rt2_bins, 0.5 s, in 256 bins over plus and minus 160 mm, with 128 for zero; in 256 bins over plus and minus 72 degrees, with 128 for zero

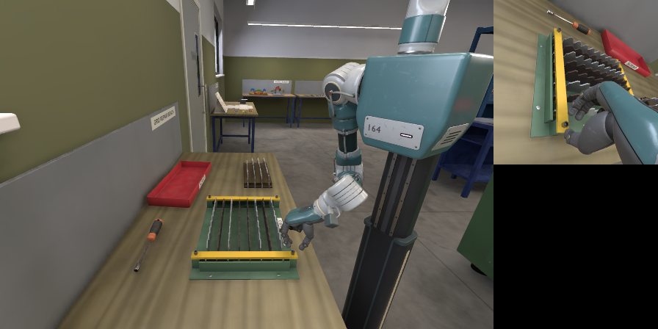R 269 -77 83, 0 -1 -100, 54 -84 1, 21, tips 15 29 124, 24 65 125, 6 65 125, -10 40 66, -21 39 60. Base. Camera 669 304 553, -47 -80 -38, -86 50 2

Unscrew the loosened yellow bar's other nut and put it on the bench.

0 129 128 124 128 128 128 200 128 128 128 128 128 128 128 128 128 128 128 128 128 128 128 128 128 128
